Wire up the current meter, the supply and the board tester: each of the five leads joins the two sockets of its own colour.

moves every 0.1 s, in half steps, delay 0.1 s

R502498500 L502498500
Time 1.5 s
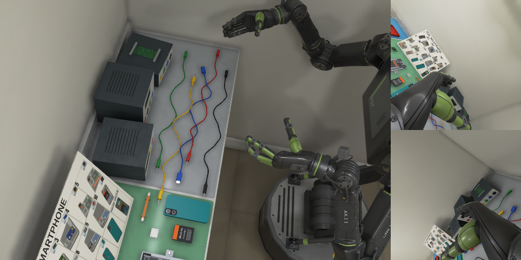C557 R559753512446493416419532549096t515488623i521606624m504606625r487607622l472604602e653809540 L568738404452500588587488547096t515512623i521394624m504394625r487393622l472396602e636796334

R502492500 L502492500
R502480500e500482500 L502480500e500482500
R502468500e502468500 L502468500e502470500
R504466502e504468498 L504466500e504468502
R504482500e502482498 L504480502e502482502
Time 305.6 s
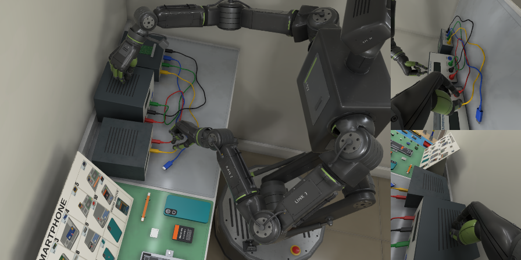C557 R465797491495600496435494425000t515537624i516556626m506543574r490541566l479539559e551758533 L508820439441580488522502403000t515464624i516442626m507457574r490460566l478461560e574781351

L489520466501526497500
L491524471500522500500
L492528475500520500500
L493528479502518499500
L493522485502514499500
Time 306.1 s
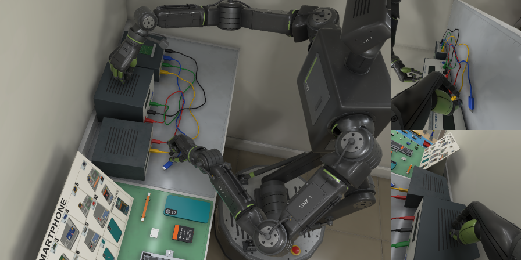C557 R465797491495600496435494425000t515537624i516556626m506543574r490541566l479539559e551758533 L506826431440580502500502400000t515464624i516442626m507457574r490460566l478461560e573772344

L494514489500508500500
Rt502500501 L496506495
hold
L498502501499500498500
hold
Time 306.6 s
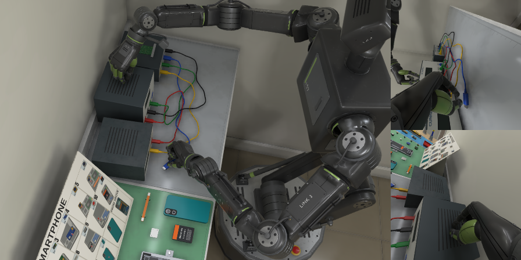C557 R465797491495600496435494425000t515537625i516556626m506543574r490541566l479539559e551758533 L506829429440580505495503400000t515464624i516442626m507457574r490460566l479461560e572771343

Rt502500500
hold
hold
L498500501
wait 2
L497502499
L499508496
L498512492
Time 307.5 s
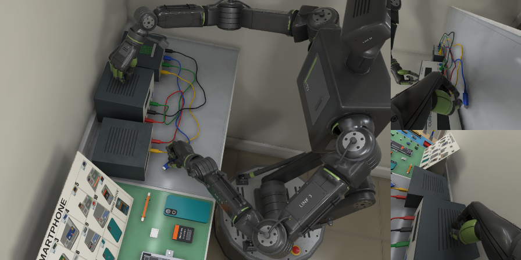C557 R465797491495600496435494425000t515537625i516556626m506543574r490541566l479539559e551758533 L506830429440580505495503400000t515464624i516442626m507457574r490460566l478461560e572771343

Rt502501500 L498512494
L499510498
L500508500
L498504501
L498504501
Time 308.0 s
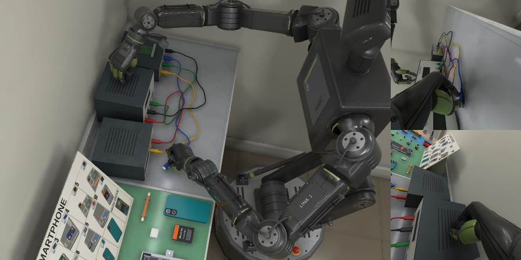C557 R465797491495600496435494425000t515537624i516556626m506543574r490541566l479539559e551758533 L506832428440580505495503400000t515464624i516443626m507457574r490460566l479461560e573771343

hold
L503504497
L509504495
L517504495
L521504493
L523502493
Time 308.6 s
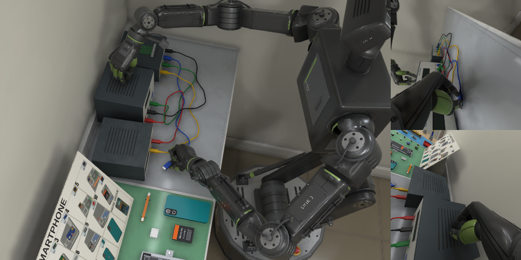C557 R465797491495600496435494425000t515537624i516556626m506543574r490541566l479539559e551758533 L510832427440580505495502400000t515464624i516442626m507457574r490460566l479461560e575772341

L523500493
L523502493
L521504493
L516504497
L510504497
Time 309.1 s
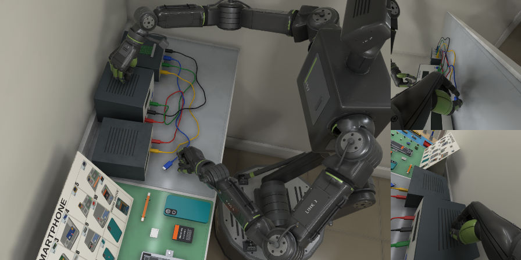C557 R465797491495600496435494425000t515537624i516556626m506543574r490541566l479539559e551758533 L516833426440580505495503400000t515464624i516442626m507457574r490460566l479461560e580774338

hold
L499500498
hold
hold
L494492502500508500500
L489482504500518500500
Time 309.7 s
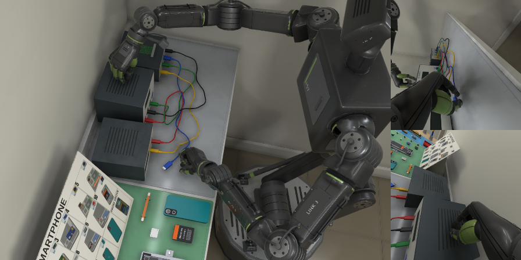C557 R465797491495600496435494425000t515537624i516556626m506543574r490541566l479539559e551758533 L517833426440580505495503400000t515464624i516442626m507457574r490460566l479461560e579772337

L482478504500524500500
L477480501499526498500
L471484501499528498500e468464510
L465490503500532500500
Rt501500500 L464496507502534499500
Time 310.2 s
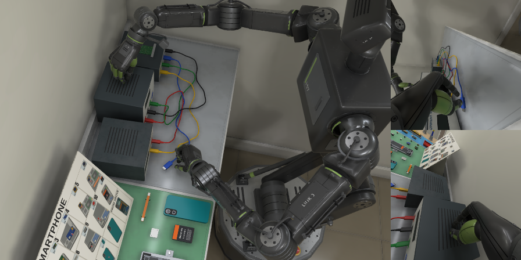C557 R465797491495600496435494425000t515537624i516556626m506543574r490541566l479539559e551758533 L511828427443580518471502404000t515464624i516442626m507457574r490460566l479461560e570762339

L463498510502536499500
L465502509502536499500
Rt501501500 L466504506501530502500
L473508507501520502500
L480510504500510500500
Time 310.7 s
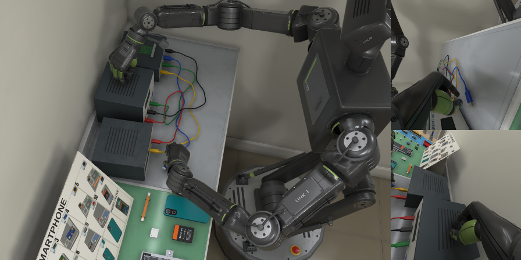C557 R465797491495600496435494425000t515537624i516556626m506543574r490541566l479539559e551758533 L502828429451580535444502417000t515464624i516442626m507457574r490460566l479461560e565768350

L488510502500504500500
L494506500
hold
hold
L499510496
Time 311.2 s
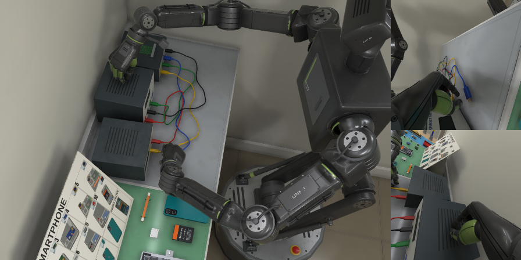C557 R465797491495600496435494425000t515537624i516556626m506543574r490541566l479539559e551758533 L501829430452580537441503419000t515464624i516442626m507457574r490460566l479461560e564769352

L498520492
L498522494
Rt501501501 L501516496
L506506498e500496494
L513502496
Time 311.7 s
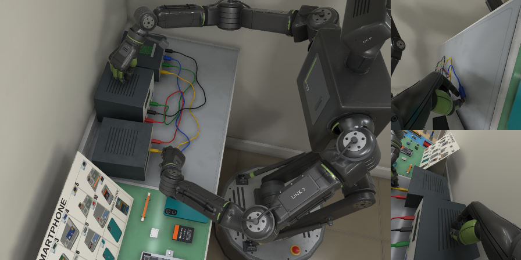C557 R465797491495600496435494425000t515537624i516556626m506543574r490541566l479539559e551758533 L501833429452579537441503419000t514464624i516442626m507457574r490460566l479461560e565771352

L523502493
Rt501501500 L527504492
L529502493
L531502492t502499500i500500499
L531502492
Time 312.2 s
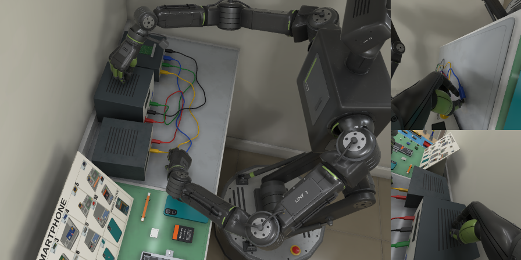C557 R465797491495600496435494425000t515537625i516556626m506543574r490541566l479539559e551758533 L508833427452579537442502419000t514465624i516442626m507457574r490460566l479461560e569770346

L527502493
L515502495t502499500
hold
hold
L498500501t503499500
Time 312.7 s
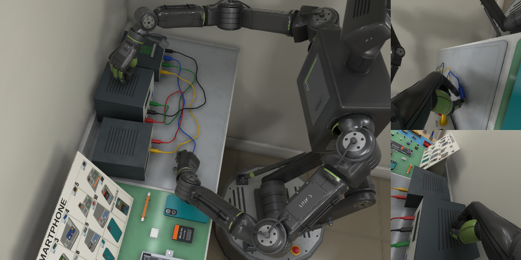C557 R465797491495600496435494425000t515537625i516556626m506543574r490541566l479539559e551758533 L513833426452580537442502419000t514464625i516442625m507456574r490460566l479461560e571770343

Li500501501
Rt501501499 L496490501500494500500
L496480501498488501500t502506499i498494500
L497474503499478503500t500512499i499489499e502474480
L499476504499470504500t498511500e503466476
L503484503499466504500i500493500
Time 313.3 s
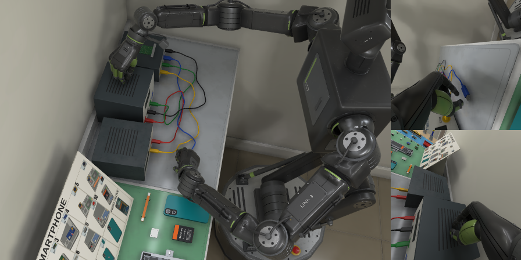C557 R465797491495600496435494425000t515537624i516556626m506543574r490541566l479539559e551758533 L512829426447579530452501412010t517471624i515435625m507456574r490460566l479461560e572765339

L507494502499466504500
L508498504499468504500e499480490
Rt501501501 L506500506501472502500
L506502506501474502500
L505502503499470504500
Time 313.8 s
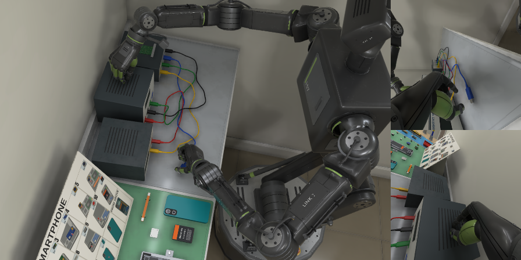C557 R465797491495600496435494425000t515537624i516556626m506543574r490541566l479539559e551758533 L514827427437577513479499402017t515476624i515431625m507456574r490460566l479461560e574764337

L504500501500464506500
L503500501500462506500
L503500501499462504500
L503500503497462505500
L503502503498464507500
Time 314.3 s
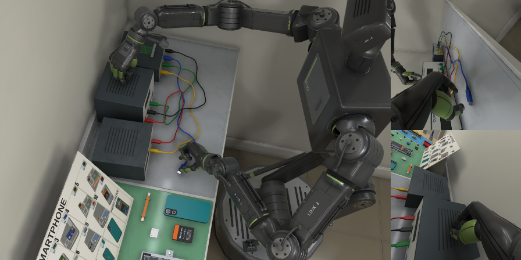C557 R465797491495600496435494425000t514537624i516556626m506543574r490541566l479539559e551758533 L516827427434574491512499401017t515476624i515431625m507456574r490460566l479461560e586783342

L503502503498464507500
L503502503500464506500
L503500503499464504500
L503500503497464505500
L502502506497464505500
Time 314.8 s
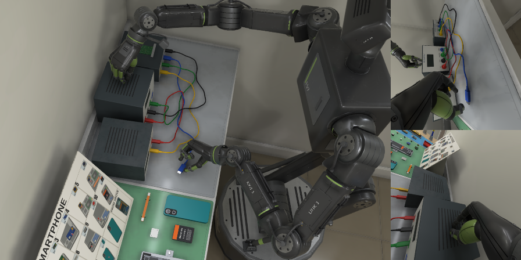C557 R465797491495600496435494425000t514538624i516556626m506543574r490541566l479539559e551758533 L518827427437571468545500411017t515476624i515431625m507456574r490460566l479461560e593796354

L501502504499464504500
L503502503499464504500
L503502501497466505500
L501502502497472505500
L498500501499482503500
